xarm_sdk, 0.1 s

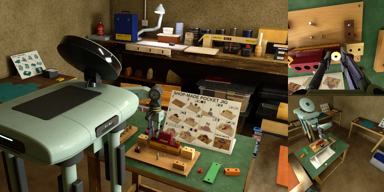R 579 -69 941, -1 0 -100, 9 100 0, 25. Base. Camera -629 -658 1691, 82 45 -36, 49 -87 2
arm.set_servo_cartesian([579.1, -68.7, 940.8, -179.9, -0.5, 174.7])
arm.set_gripper_position(175)
base.move(0.0, 0.0, 0.0)

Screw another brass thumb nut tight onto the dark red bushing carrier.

arm.set_servo_cartesian([581.3, -69.1, 941.8, -179.6, 0.5, 147.2])
arm.set_gripper_position(109)
base.move(0.1, -0.1, 0.0)
